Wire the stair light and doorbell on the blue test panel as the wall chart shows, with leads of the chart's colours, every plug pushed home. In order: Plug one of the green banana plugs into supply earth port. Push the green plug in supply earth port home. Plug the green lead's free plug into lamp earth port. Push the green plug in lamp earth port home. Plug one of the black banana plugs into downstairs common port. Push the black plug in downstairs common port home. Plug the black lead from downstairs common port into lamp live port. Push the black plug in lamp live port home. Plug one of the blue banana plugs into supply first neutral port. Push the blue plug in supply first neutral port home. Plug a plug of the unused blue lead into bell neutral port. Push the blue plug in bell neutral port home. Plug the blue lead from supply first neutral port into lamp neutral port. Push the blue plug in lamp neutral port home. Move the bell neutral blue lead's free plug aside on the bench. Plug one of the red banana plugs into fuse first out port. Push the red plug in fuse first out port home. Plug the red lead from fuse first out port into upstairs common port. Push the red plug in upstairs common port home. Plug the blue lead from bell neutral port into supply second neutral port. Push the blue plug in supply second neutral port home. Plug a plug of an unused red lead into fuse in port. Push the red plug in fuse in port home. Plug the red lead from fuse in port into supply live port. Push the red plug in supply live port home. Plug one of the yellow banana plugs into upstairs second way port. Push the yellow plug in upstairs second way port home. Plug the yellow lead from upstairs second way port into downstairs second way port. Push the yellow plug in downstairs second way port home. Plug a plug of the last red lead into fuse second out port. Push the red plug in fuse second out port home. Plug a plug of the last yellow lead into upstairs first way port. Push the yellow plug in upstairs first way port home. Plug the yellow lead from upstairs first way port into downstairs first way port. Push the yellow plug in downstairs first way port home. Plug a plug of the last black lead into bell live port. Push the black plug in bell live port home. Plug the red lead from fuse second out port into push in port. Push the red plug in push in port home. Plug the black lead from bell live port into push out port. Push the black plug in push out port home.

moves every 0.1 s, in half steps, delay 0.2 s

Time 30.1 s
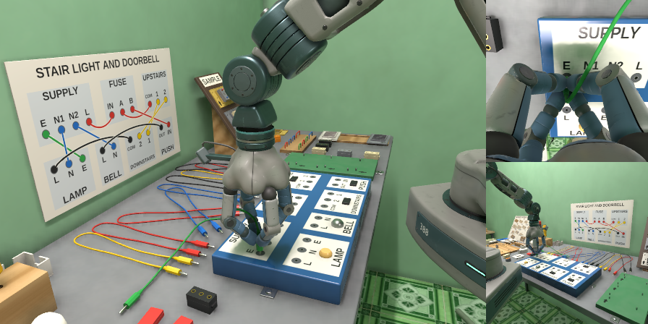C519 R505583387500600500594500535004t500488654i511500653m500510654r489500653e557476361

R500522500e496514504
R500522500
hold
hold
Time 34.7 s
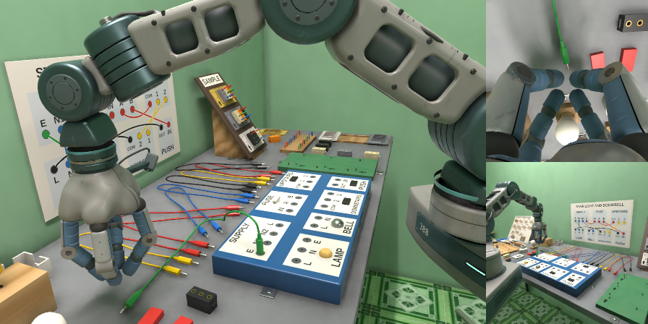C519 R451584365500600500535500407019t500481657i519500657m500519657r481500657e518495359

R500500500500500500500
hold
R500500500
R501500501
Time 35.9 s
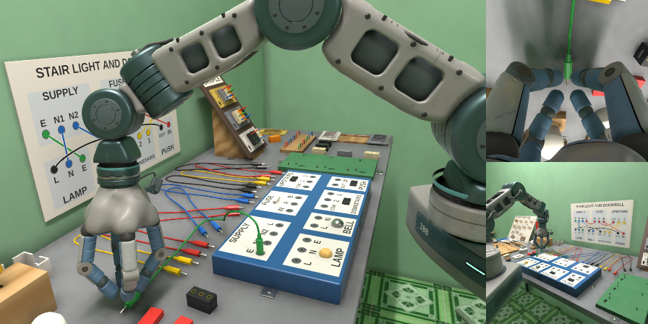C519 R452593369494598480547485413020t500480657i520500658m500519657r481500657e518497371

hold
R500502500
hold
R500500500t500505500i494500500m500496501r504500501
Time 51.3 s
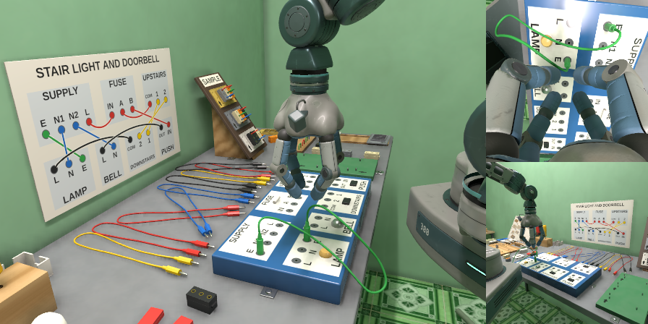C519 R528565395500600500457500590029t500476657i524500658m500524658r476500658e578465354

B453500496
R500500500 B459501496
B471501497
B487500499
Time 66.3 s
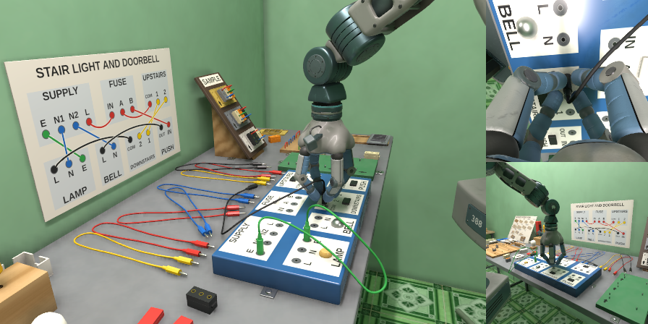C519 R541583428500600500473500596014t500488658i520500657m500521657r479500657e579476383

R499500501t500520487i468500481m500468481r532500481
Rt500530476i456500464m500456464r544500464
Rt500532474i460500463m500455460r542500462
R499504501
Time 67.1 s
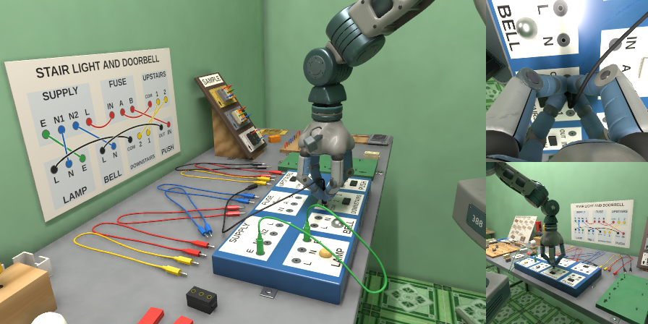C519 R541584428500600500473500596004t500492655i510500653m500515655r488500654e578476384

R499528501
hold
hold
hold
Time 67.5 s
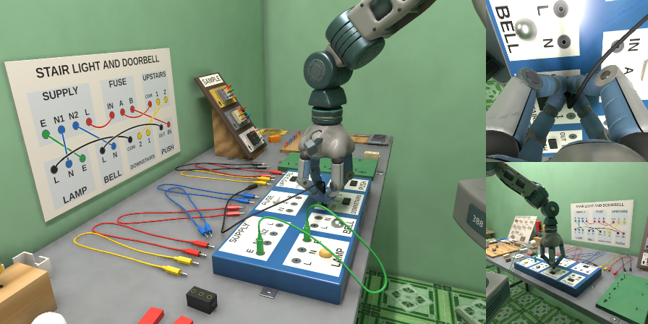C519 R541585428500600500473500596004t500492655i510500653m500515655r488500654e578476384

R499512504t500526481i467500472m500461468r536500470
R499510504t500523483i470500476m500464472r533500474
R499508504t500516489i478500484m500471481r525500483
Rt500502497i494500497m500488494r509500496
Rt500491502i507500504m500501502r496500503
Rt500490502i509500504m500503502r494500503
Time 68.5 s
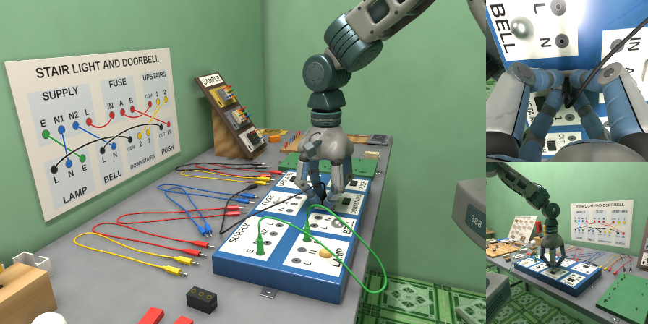C519 R541585428500600500473500596020t500480658i520500658m500519657r481500658e578477385

R497436506i499500500r501500500
R493422510
R482422527i499500500
R471434544
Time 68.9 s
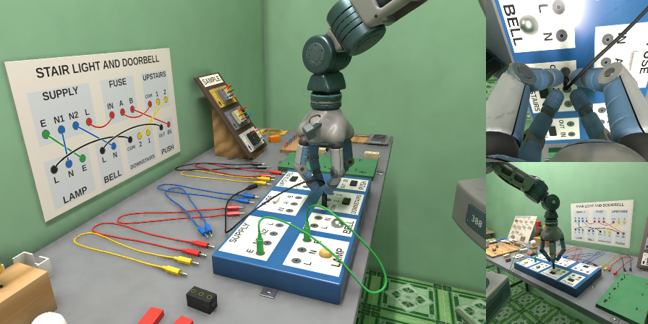C519 R540573429500600500473500596019t500481658i519500658m500519658r481500658e581473381

R459458563500504500500e468516539
R449480573500506500500e456528555
R447492579500510500500
R445498580500512500500
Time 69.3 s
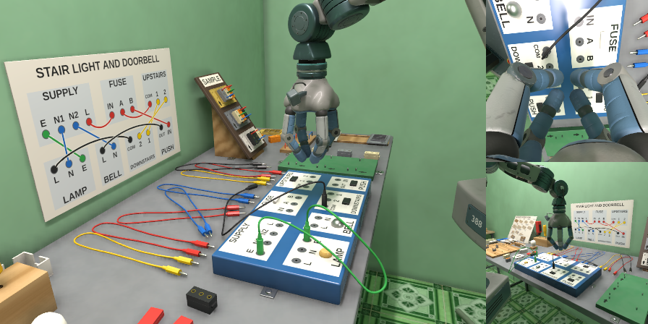C519 R531563443500600500476500597018t500481658i519500658m500519658r481500658e575475387

R448500580500512500500
R448502580501512501500
R447504579501514501500
R447506579500514503500
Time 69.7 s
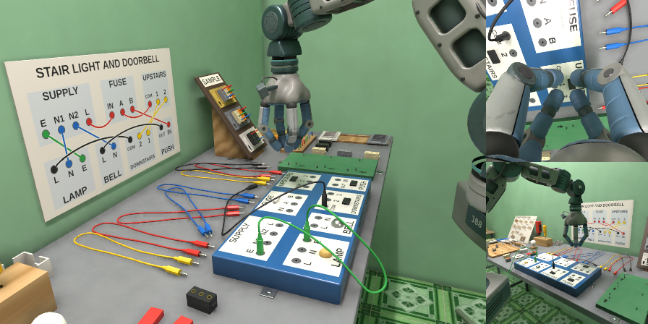C519 R521563458501600500484500599018t500481658i519500658m500519658r481500658e564482402

R448512578500512503500
R452522573501512501500
R460548556501512501500
R471570539501514501500e474552539
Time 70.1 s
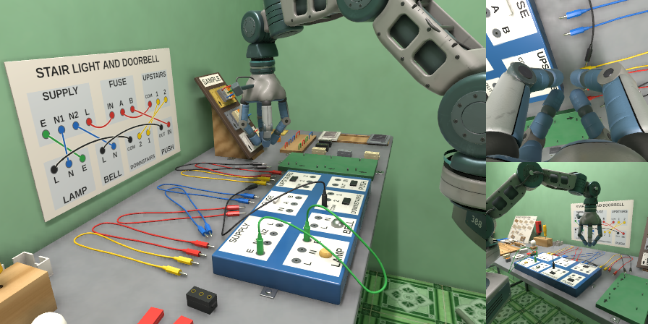C519 R509566476501600500495500600018t500481658i519500658m500519658r481500658e554490418

R485574522501514501500
R493568510501512501500
R499554501501510501500
R500538500501508501500
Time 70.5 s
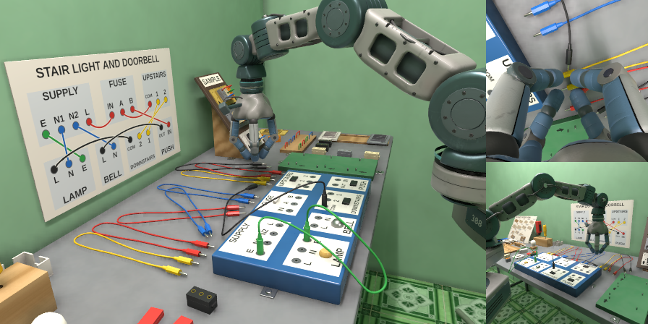C519 R506581480500600500504500600018t500481658i519500658m500519658r481500658e550500425

R501520499
R500506500
hold
hold
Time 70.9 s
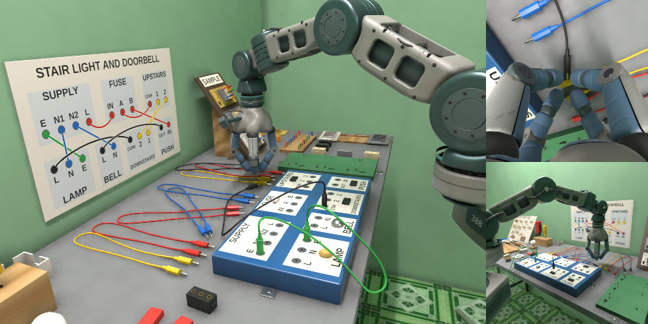C519 R506585480500600500507500600018t500481658i519500658m500519658r481500658e549501425

R497512497503498494500
R494524494508496488500
R490532490517494483500
R490530490521494478500
R494530492519494480500
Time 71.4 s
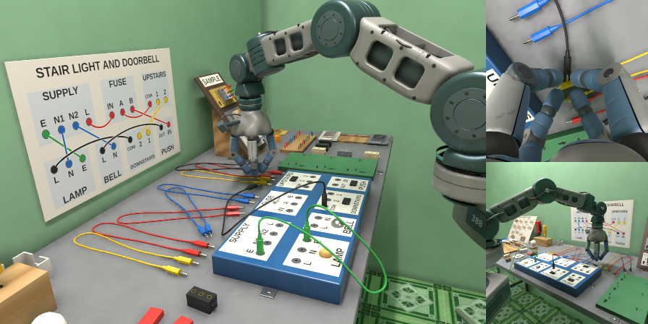C519 R505588480505600504505496600018t500481658i519500658m500519658r481500658e545504423

R497530497514496486500
R499522499508498491500
R500514500
hold
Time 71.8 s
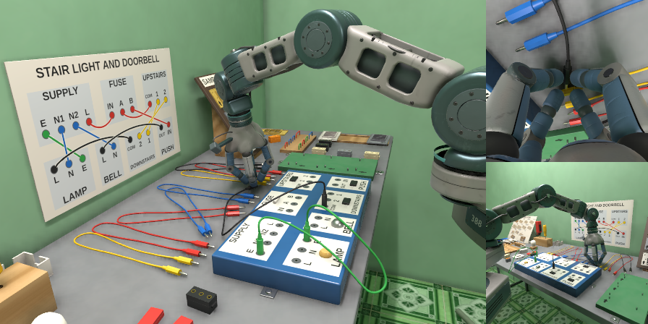C519 R504595479517597516500484599018t500481658i519500658m500519658r481500658e538507419

hold
R500502500t500506500i494500500m500494500r506500500
R499502499
Rt500506500i494500500m500494500r506500500
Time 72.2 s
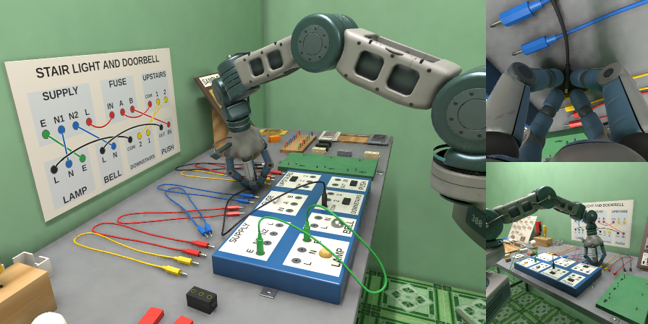C519 R504595479517597517500483599018t500481658i519500658m500518658r481500658e538508419

Rt500507499i493500499m500493499r506500499
Rt500507499i492500499m500494500r506500500
Rt500507499i492500499m500494500r506500500
Rt500503499i495500498m500497499r503500499
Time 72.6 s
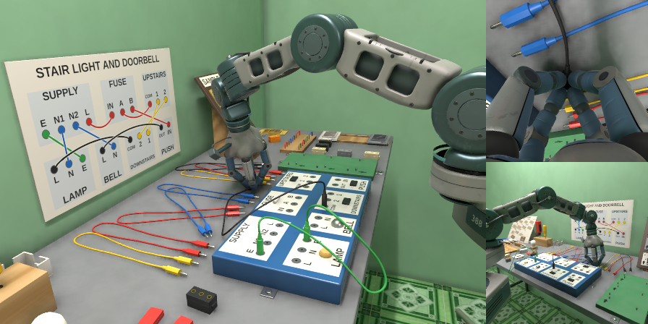C519 R504595479517597517500483599005t500487659i514500659m500512658r488500658e538508419

Rt500507495i489500493m500491494r509500494
Rt500512493i482500489m500484490r516500490
Rt500515491i478500486m500480487r520500487
hold
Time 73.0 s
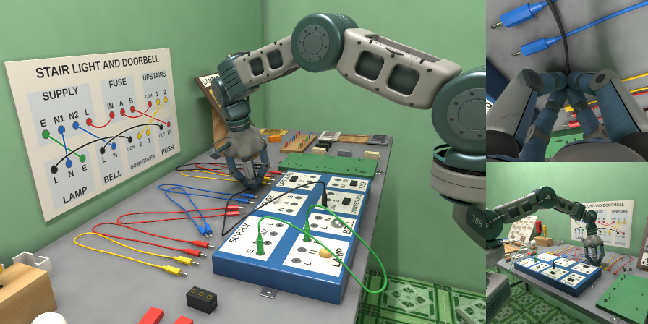C519 R504595479517597517500483599002t500488658i513500659m500509658r490500658e538508419

R501502501r518500489
R500502500
hold
hold
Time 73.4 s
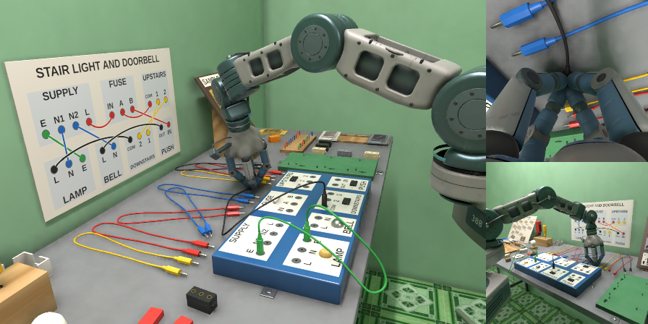C519 R504595479517597517500483599002t500488658i513500659m500509657r490500657e538508419

hold
R500490500t500520488i471500481m500475482r525500482
R501476499t500522487i468500479m500472480r528500480
R503454500497498503500t500519488i471500481m500475483r525500483
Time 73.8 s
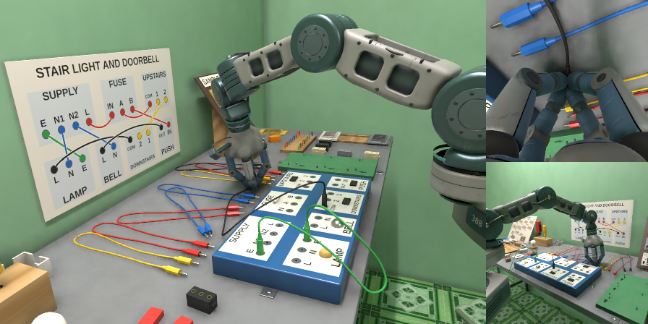C519 R504595479517597517500483599001t500488658i513500659m500509657r490500657e538507419

R503436500493496507500t500514493i479500488m500483490r517500490
R504416498489494512500t500511494i483500490m500487492r513500492
R507406493483494515500e540460499
R509408476482492516500t500513493i480500489m500484490r517500490
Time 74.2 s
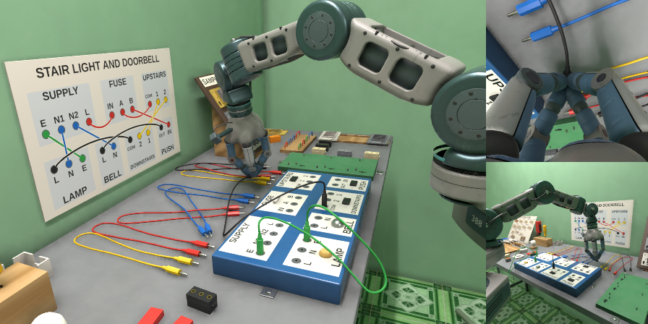C519 R505582478512598513498487599002t500488658i513500659m500509657r490500657e542500419

R510422457482492516500t500515491i477500486m500481488r520500488
R513446435482492516500t500517490i474500484m500478486r523500486
R514470419481494515500t500519489i472500482m500475484r525500484
R515484409481494515500t500521487i469500479m500473481r527500481
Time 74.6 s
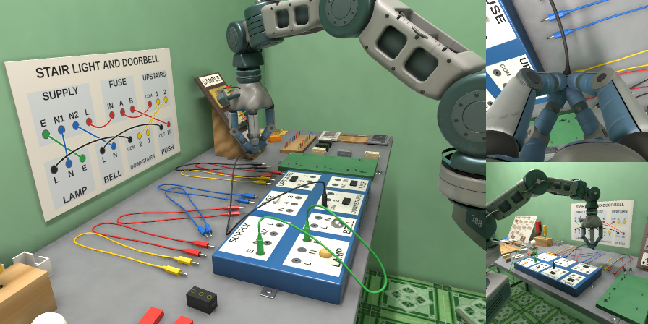C519 R507565467499600500492500600001t500488658i513500659m500509657r490500657e552492414

R515490406481492515500t500522487i468500478m500472480r528500480
R515494406481492515500
R516496408479492516500
R513496408478492515500
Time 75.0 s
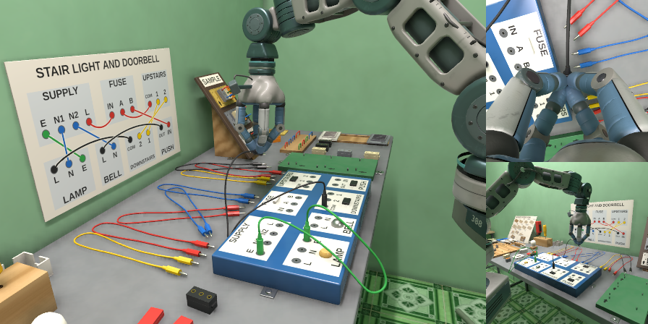C519 R509563450491599489487510599001t500488658i513500659m500508657r491500657e562484407

R513498408479492513500
R513500408479492513500
R513500408479492513500
R514498411478492512500
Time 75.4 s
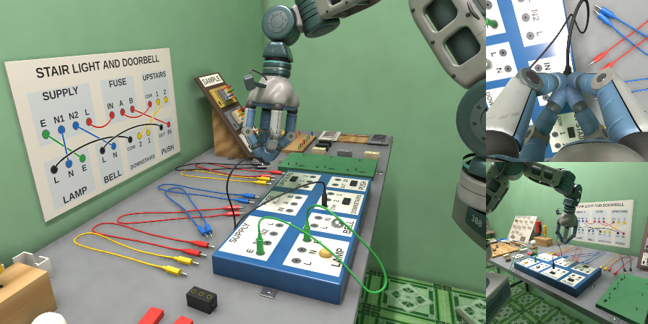C519 R512562428481594473479523595001t500488658i513500659m500508657r491500657e569478401

R514500411478492512500
R514502411478492512500
R514504411478492512500e519498480
R514504411478492512500e517502483
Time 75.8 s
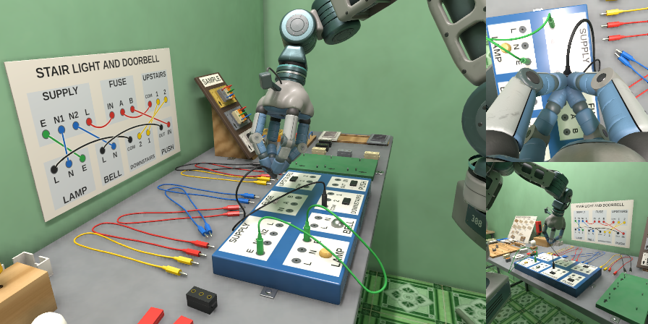C519 R515562411476588460472533590001t500488658i513500659m500508657r491500657e574475396

R512506409478492512500e514504486
R512510412478492512500
R511520416479492510500
R511538433479494510500
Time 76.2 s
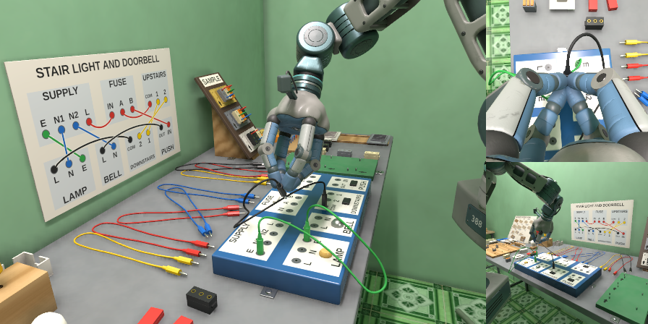C519 R518564390471577444463545581001t500488658i513500659m500508657r491500657e577475392

R509556450479492510500
R505562474483494509500
R504558490489496506500
R503544497494498503500
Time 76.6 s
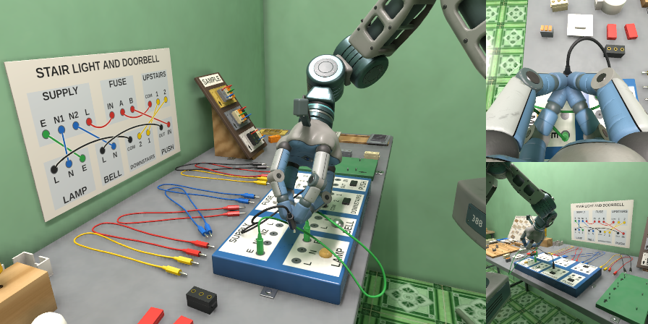C519 R519573380469568433456552573001t500488658i513500659m500508657r491500657e574481397

R501530501
R499514501
R500504500
hold
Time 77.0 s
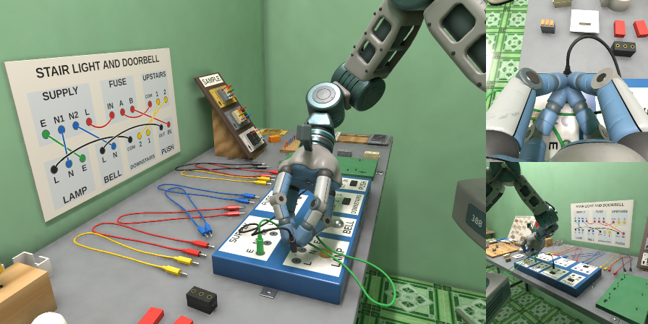C519 R519580380468565431455553571001t500488658i513500659m500508657r491500657e572485402

hold
R501508501t500521487i469500479m500474481r527500481
R502514504t500519489i472500482m500476484r524500484
R502514504t500518490i474500484m500478486r523500486
R500510503t500517491i475500485m500479487r521500487
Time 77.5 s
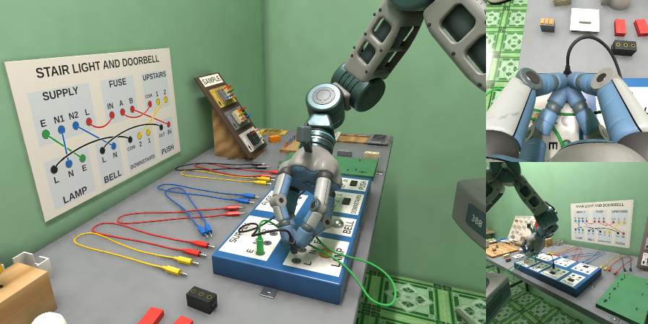C519 R519581380469566431455553572001t500488658i513500659m500508657r491500657e572486402

R501508501t500516491i476500485m500480487r520500487
R501506501t500514493i480500488m500483490r517500490
R501506501t500512494i482500490m500486492r515500492
Rt500513493i480500489m500484491r516500491
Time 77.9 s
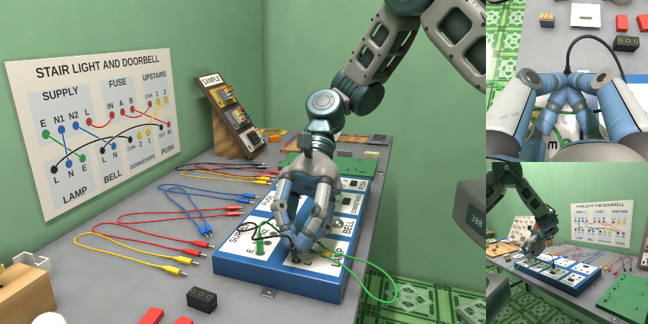C519 R520583381469566431455553572001t500488658i513500659m500508657r490500657e571487403

R502502504t500514492i479500488m500482489r518500489
R503500508i478500487r519500488
R505500513t500513493i481500489m500484490r516500490
R505500513t500514492i479500487m500483489r518500489
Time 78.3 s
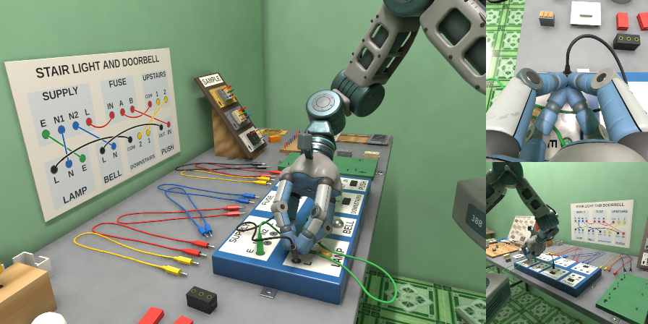C519 R520583382469565431455553571001t500488658i513500659m500509657r490500657e571487404

R505500513
R505500513
R503502511
hold
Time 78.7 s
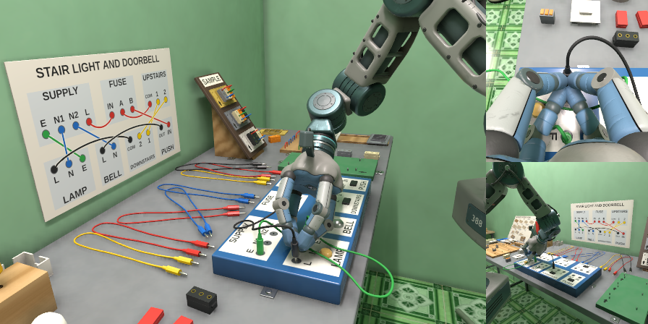C519 R521583384468565431455553571002t500488658i513500659m500509657r490500657e572487405

Rt500513493i481500489m500485491r516500491
R500500500t500514492i479500488m500483490r517500490
Rt500518489i473500483m500477485r523500485
R500502500t500529480i459500468m500463470r537500470
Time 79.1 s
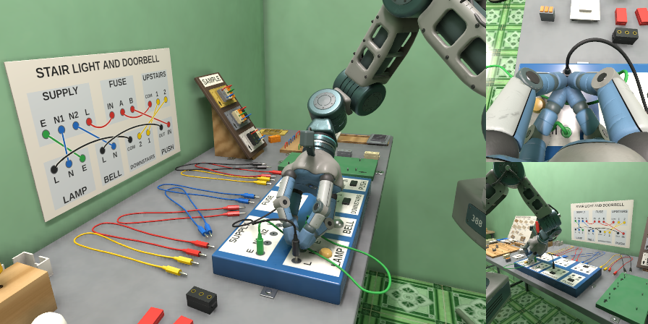C519 R521583385469565431455553571002t500487658i513500659m500509657r490500657e572487406

R500504500t500537471i450500451m500454454r547500454
R500506503i449500450r547500453
R500508503m500455454
R500510500
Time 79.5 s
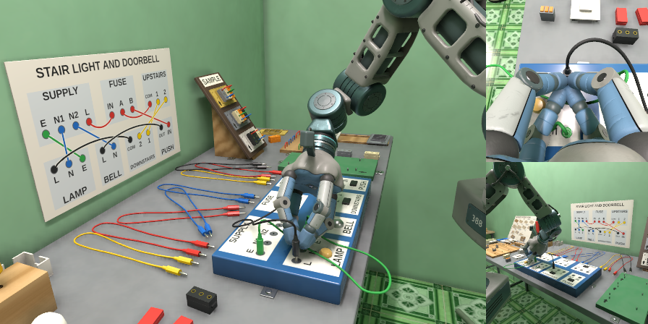C519 R521584385469565431455553571000t500488658i513500659m500507656r491500657e572488406

Ri449500451m500456455r546500454
R499504501t500528479i458500465m500465469r537500468
R499504501t500510492i482500487m500489490r513500489
Rt500496499i501500497m500508500r494500499
